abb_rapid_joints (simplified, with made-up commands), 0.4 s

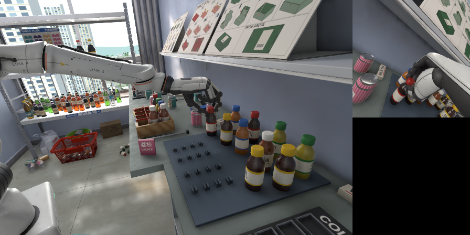R joints 13 15 94 -80 23 76, 792 -233 969, 41 -27 -87, 72 -48 50, 21, tips 22 44 176, 33 85 178, 9 87 178, -14 57 86, -30 58 77. Torso joints 305. Base. Camera 291 -667 1219, 55 74 -39, 78 -63 -8
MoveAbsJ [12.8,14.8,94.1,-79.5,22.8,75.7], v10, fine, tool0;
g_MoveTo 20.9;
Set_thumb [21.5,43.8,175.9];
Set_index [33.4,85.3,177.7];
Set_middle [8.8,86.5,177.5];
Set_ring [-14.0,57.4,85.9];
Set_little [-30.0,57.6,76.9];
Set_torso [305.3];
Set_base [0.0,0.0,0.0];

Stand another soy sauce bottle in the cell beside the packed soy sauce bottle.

MoveAbsJ [13.2,9.2,93.6,-65.6,25.1,59.4], v200, fine, tool0;
g_MoveTo 6.2;
Set_thumb [23.2,60.7,171.1];
Set_index [31.8,78.1,175.6];
Set_middle [8.0,79.1,174.6];
Set_ring [-14.0,58.5,80.6];
Set_little [-30.3,59.0,72.8];
